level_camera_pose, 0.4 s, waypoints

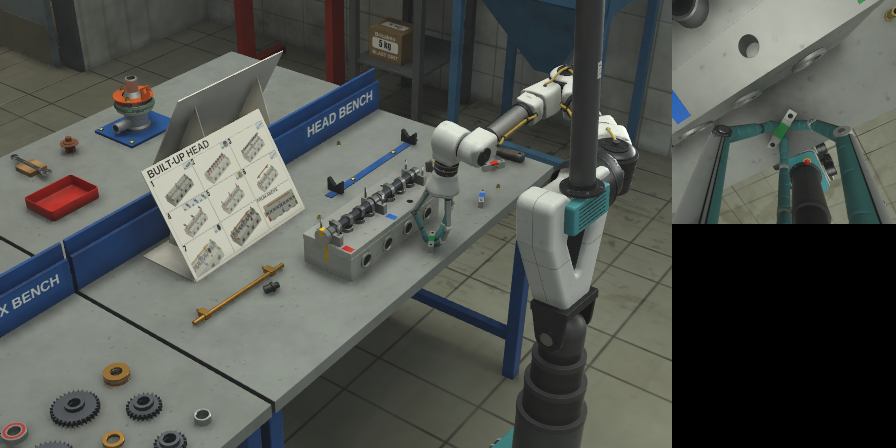R 230 1367 2028, -10 99 2, 98 10 -15, 20, tips 0 -16 200, 14 9 200, -14 9 200. Base. Camera 1388, -1 54 84, 100 2 0
R557842757490599502598510485020t500500500i500500500m500500500 B500500500

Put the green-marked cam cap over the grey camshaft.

R557842757490599502598510485000t500514494i484490493m516490493
